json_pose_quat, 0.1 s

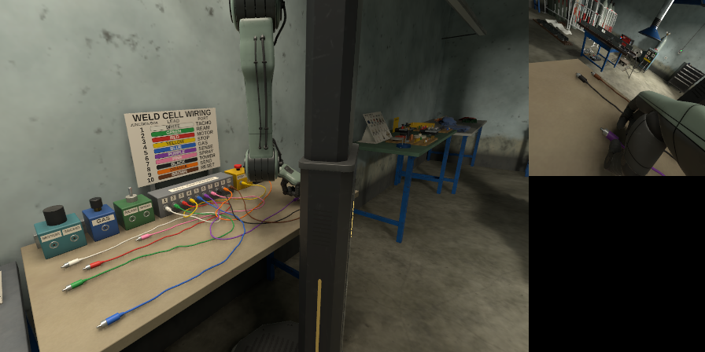R 76 -368 18, -2 -14 -99, -99 17 0, 12, tips 23 34 128, 24 79 130, 8 53 90, -13 48 79. Base. Camera -198 664 458, 36 -88 -30, -93 -37 -3
{"arm": {"position": [0.076, -0.368, 0.018], "rotation": [0.053, 0.644, -0.762, 0.045], "gripper": 0.012, "thumb": [0.023, 0.034, 0.128], "index": [0.024, 0.079, 0.130], "middle": [0.008, 0.053, 0.090], "ring": [-0.013, 0.048, 0.079]}, "base": [0.000, 0.000, 0.000]}

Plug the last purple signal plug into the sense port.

{"arm": {"position": [0.074, -0.371, 0.000], "rotation": [0.055, 0.644, -0.762, 0.046], "gripper": 0.013, "thumb": [0.022, 0.033, 0.129], "index": [0.023, 0.079, 0.131], "middle": [0.008, 0.053, 0.089], "ring": [-0.013, 0.049, 0.079]}}
